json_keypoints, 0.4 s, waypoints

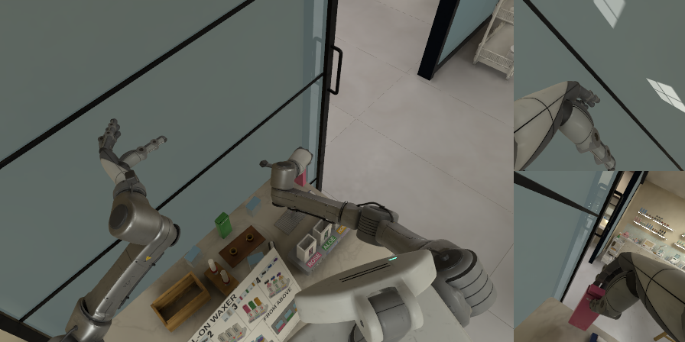R 778 -247 152, 27 -15 -95, 43 -86 26, 21, tips 15 31 134, 26 69 135, 7 69 135, -11 46 60. L 663 226 728, 71 -70 -8, -70 -71 -1, 104, tips 9 10 133, 25 -112 135, 7 -113 135, -11 -113 131. Base. Camera -34 181 1438, 55 -18 -82, -41 -91 -8
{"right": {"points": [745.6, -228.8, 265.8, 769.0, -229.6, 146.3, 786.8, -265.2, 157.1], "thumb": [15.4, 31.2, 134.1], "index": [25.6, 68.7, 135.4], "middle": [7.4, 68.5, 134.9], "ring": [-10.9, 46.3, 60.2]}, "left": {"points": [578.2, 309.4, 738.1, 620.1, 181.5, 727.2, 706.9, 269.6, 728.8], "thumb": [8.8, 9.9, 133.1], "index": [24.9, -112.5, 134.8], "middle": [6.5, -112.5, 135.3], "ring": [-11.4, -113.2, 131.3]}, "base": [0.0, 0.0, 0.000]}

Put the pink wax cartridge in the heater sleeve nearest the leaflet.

{"right": {"points": [702.1, -225.0, 327.1, 729.7, -223.1, 209.6, 747.3, -241.5, 216.4], "thumb": [16.1, 44.5, 130.3], "index": [24.5, 61.3, 133.4], "middle": [6.9, 62.9, 132.6], "ring": [-10.9, 46.3, 59.9]}, "left": {"points": [576.8, 308.4, 738.8, 618.8, 180.6, 727.7, 705.6, 268.7, 729.6]}}
